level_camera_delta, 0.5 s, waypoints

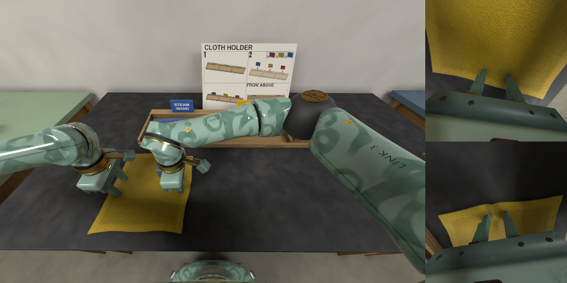R -103 433 197, 0 100 -2, 3 -2 -100, 28. L -296 433 195, 0 100 1, 3 1 -100, 40. Base. Head 0 49. Camera 448, 0 75 66, 100 0 0

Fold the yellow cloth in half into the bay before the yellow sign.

R497503499499500501481 L503503500500500499473 B500500500
